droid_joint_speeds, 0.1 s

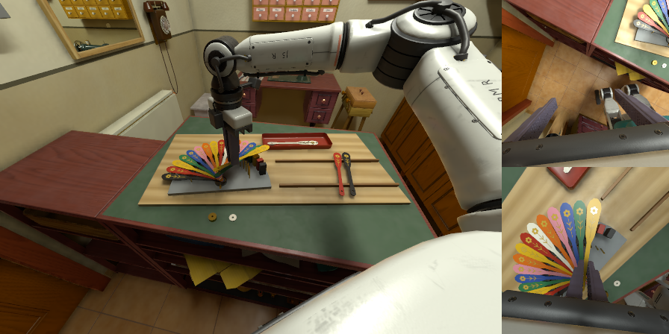R joints 112 27 -110 84 -70 83 -49, 516 -141 95, 0 0 -100, -98 -19 0, 8. L joints -17 133 41 98 -46 99 -147, 382 308 291, 0 0 -100, 0 -100 0, 128. Torso joints 318. Base. Head -24 44. Camera 145 -33 431, 66 -29 -69, -41 -91 0

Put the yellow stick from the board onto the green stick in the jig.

[-0.07, 0.01, -0.02, 0.03, -0.05, -0.07, 0.02, 1.00, 0.00, 0.00, 0.00, 0.00, 0.00, 0.00, 0.00, 0.00, 0.000, 0.000, 0.000, 0.00, 0.00, 0.00]
